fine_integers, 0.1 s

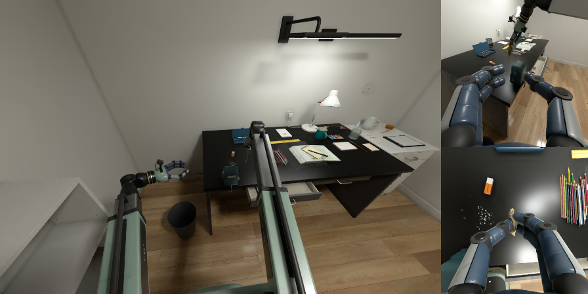R 834 -303 932, 45 -8 -89, -1 -100 8, 0, tips 0 -7 146, 12 6 148, -12 5 147. L 608 111 997, 44 -88 -17, -89 -45 0, 30, tips 0 24 146, 12 -23 146, -12 -23 146. Camera 47 -10 1535, 80 -9 -60, -11 -99 0
83353,-30303,93246,29745,209,7104,0,0,-672,14645,1151,555,14769,-1152,548,14738,60778,11062,99692,16986,-10514,14286,3029,0,2419,14552,1152,-2317,14627,-1151,-2323,14627

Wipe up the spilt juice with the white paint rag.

83351,-30301,93250,29744,210,7105,0,0,492,14081,1151,-475,14314,-1151,-308,14348,60780,11064,99690,16986,-10516,14286,3046,0,2491,14505,1151,-2331,14604,-1151,-2349,14608
